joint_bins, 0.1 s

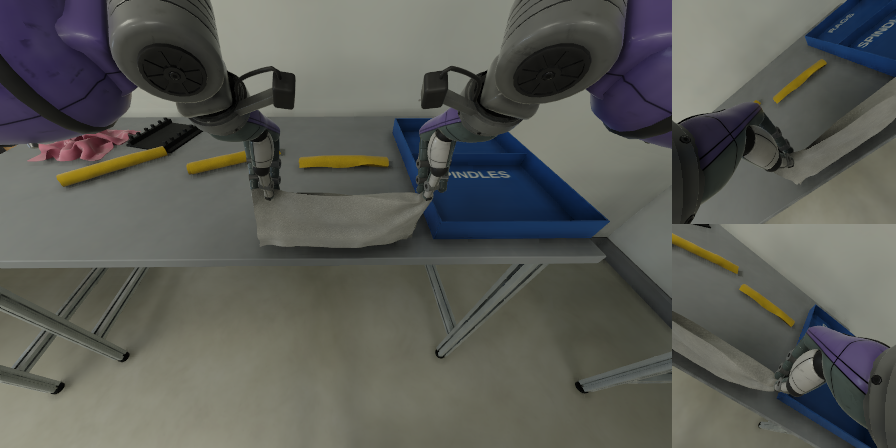R joints 140 52 -94 122 75 -81 69, 496 -143 1007, -9 0 -100, 100 3 -9, 0, tips 14 36 126, 21 50 125, 4 52 126, -12 47 122. L joints 137 45 -91 120 75 -83 73, 496 104 1007, -9 1 -100, -99 5 9, 0, tips 15 -36 126, 21 -50 126, 4 -51 125, -12 -47 122. Torso joints 360. Base. Head 0 46. Camera 187 0 1240, 70 0 -72, 0 -100 0

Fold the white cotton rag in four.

128 131 130 135 130 126 131 0 128 128 128 128 128 128 128 128 128 128 128 128 129 129 130 134 131 125 132 0 128 128 128 128 128 128 128 128 128 128 128 128 128 128 128 128 128 128
